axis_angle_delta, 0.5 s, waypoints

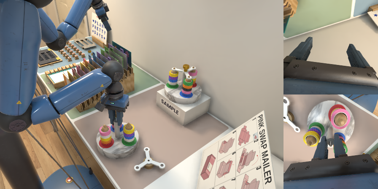R 262 -233 986, 0 0 -100, -57 82 0, 21. L 574 349 1166, 44 11 -89, 36 89 29, 94. Base. Camera -50 -795 1573, 50 64 -58, 79 -61 1

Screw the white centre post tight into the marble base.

right position: 0.0 0.0 0.0; rotation: 0.00 -0.01 -1.00 63.1; gripper: 1.2
left position: 0.0 0.0 0.0
base: 0.0 0.0 0.0
